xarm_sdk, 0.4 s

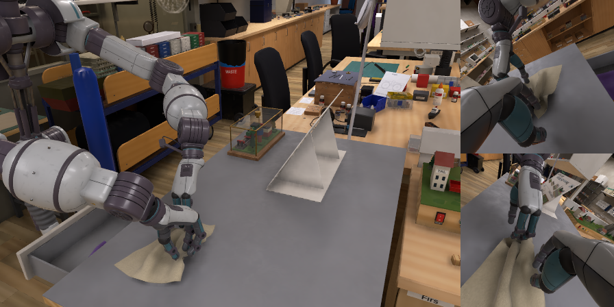R 836 -265 892, 0 0 -100, 43 90 0, 15, tips 21 40 153, 30 75 154, 6 76 154. L 764 -129 889, 0 0 -100, -38 92 0, 44, tips 21 -26 153, 30 -90 155, 6 -90 154. Base. Camera 1278 -839 1506, -41 80 -44, 90 44 -3
right.set_servo_cartesian([835.6, -265.2, 891.6, -180.0, -0.2, 154.8])
right.set_gripper_position(105)
right.move_thumb(21.4, 40.5, 153.5)
right.move_index(29.8, 75.4, 154.2)
right.move_middle(6.0, 75.7, 154.2)
left.set_servo_cartesian([763.9, -129.4, 888.6, 180.0, 0.1, -157.4])
left.set_gripper_position(315)
left.move_thumb(21.3, -25.8, 153.3)
left.move_index(30.3, -90.1, 154.9)
left.move_middle(6.0, -90.5, 154.3)
base.move(0.0, 0.0, 0.0)

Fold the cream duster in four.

right.set_servo_cartesian([833.0, -266.1, 881.0, -179.5, 0.0, 155.3])
right.set_gripper_position(103)
right.move_thumb(21.6, 40.5, 153.5)
right.move_index(29.8, 74.8, 154.3)
right.move_middle(6.0, 75.8, 154.1)
left.set_servo_cartesian([763.7, -128.8, 878.9, 180.0, 0.2, -157.4])
left.set_gripper_position(316)
left.move_thumb(21.2, -26.2, 153.3)
left.move_index(30.3, -89.9, 154.9)
left.move_middle(6.0, -90.6, 154.4)
base.move(0.1, -0.1, 0.0)
